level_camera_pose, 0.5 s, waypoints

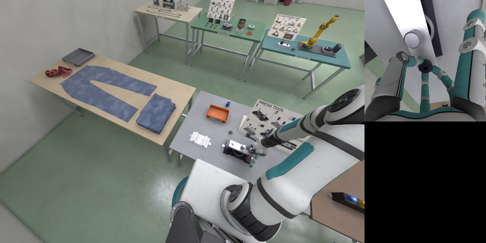R 487 824 254, -1 100 -1, 99 1 -14, 27, tips 0 -20 145, 107 -35 135, 13 18 146, -13 17 146, -107 -35 134. Base. Camera 1791, 0 86 51, 100 0 0
R622706314499600499599501486027t500500500i500500500m500500500r500500500l500500500 B500500500

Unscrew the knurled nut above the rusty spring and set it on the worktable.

R622706313500600500564500577012t500509495i490504507m494491495r507492495l511504508
